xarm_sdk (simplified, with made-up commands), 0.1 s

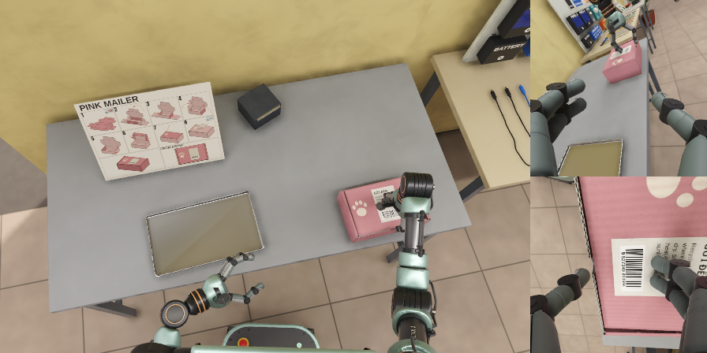R 526 -365 897, -6 -2 -100, 97 25 -7, 66, tips 0 -40 145, 12 42 146, -12 43 146. L 321 68 1003, 51 -84 -21, -79 -35 -51, 72, tips 0 45 145, 12 -44 147, -12 -44 146. Base. Camera 127 37 2185, 38 0 -93, 3 -100 1
right.set_servo_cartesian([526.3, -365.2, 897.4, -176.2, 0.1, 104.6])
right.set_gripper_position(443)
right.move_thumb(0.0, -40.2, 145.5)
right.move_index(11.5, 42.4, 146.3)
right.move_middle(-11.5, 42.7, 146.4)
left.set_servo_cartesian([321.4, 67.8, 1002.8, -112.3, -56.3, -129.9])
left.set_gripper_position(483)
left.move_thumb(0.0, 45.1, 145.3)
left.move_index(11.5, -43.7, 146.7)
left.move_middle(-11.5, -43.7, 146.4)
base.move(0.0, 0.0, 0.0)

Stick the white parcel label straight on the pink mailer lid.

right.set_servo_cartesian([531.2, -364.2, 906.2, -177.2, -0.2, 104.1])
right.set_gripper_position(458)
right.move_thumb(0.0, -38.5, 145.5)
right.move_index(11.5, 46.8, 146.3)
right.move_middle(-11.5, 45.2, 146.4)
left.set_servo_cartesian([322.1, 67.7, 1002.6, -112.4, -56.3, -129.8])
left.set_gripper_position(488)
left.move_thumb(0.0, 45.3, 145.3)
left.move_index(11.5, -43.5, 146.7)
left.move_middle(-11.5, -43.4, 146.5)
